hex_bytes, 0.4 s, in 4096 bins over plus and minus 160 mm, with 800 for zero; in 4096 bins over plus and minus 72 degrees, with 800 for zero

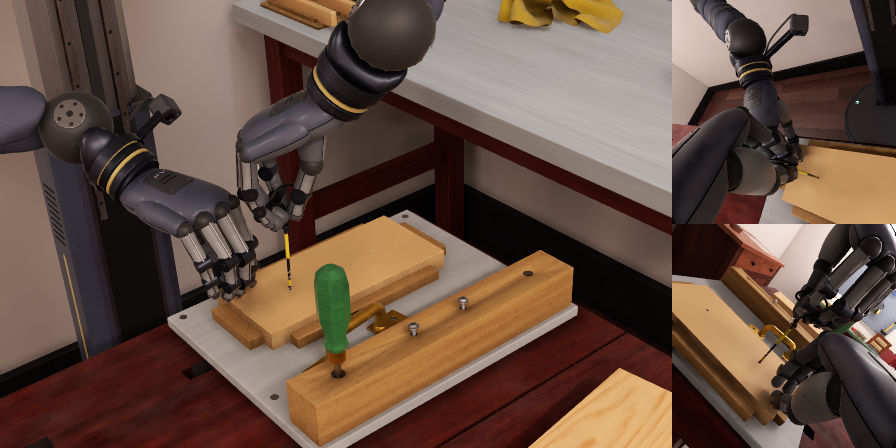R -136 580 880, 33 92 -21, 77 -39 -50, 1, tips 15 39 124, 21 56 125, 4 56 125, -12 57 121, -28 58 110. L -78 500 882, -4 100 2, 97 4 -23, 0, tips 15 -40 125, 21 -52 126, 4 -50 125, -13 -51 122, -28 -53 109. Base. Camera 617, -3 51 86, 100 6 0

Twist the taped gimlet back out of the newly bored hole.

800800800800800800CD08008008008008008008008008008008008008008008008407D384D7C47D53ACFFF84468C7007EB8CD79380987C7BB800800800800800800800800800
